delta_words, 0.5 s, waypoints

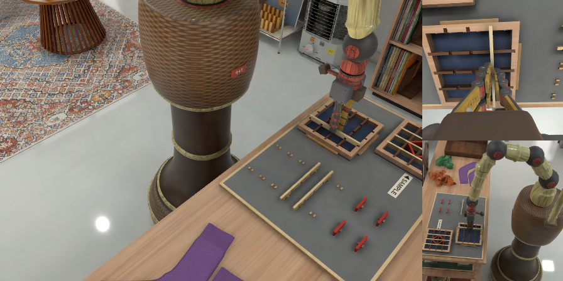R 368 787 833, 1 100 1, -72 2 -70, 5. Base. Camera 843, 0 71 70, 100 0 0

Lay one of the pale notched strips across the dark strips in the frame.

R down 6 tipaway 0 close 5 B500500500
